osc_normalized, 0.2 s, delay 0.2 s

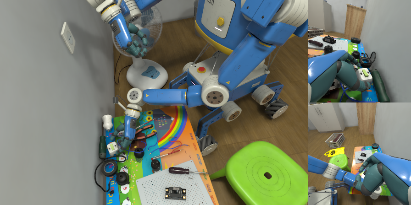R 430 42 560, -67 14 -72, 50 81 -31, 4, tips 18 34 106, 18 61 108, 6 44 74. L 666 117 217, 82 2 -58, 2 -100 0, 38, tips 15 -10 125, 15 -83 126, 6 -43 75. Base. Camera 609 566 950, -20 -60 -77, -90 43 -11

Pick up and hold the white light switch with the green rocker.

[0.000, 0.000, 0.000, 0.000, 0.000, 0.000, 0.92, 0.000, 0.000, 0.000, 0.000, 0.000, 0.000, 0.000, 0.000, 0.000, 0.000, 0.001, -0.004, 0.000, 0.000, 0.000, 0.20, 0.000, 0.000, 0.000, 0.000, 0.000, 0.000, 0.000, 0.000, 0.000, 0.000, 0.000, 0.000]
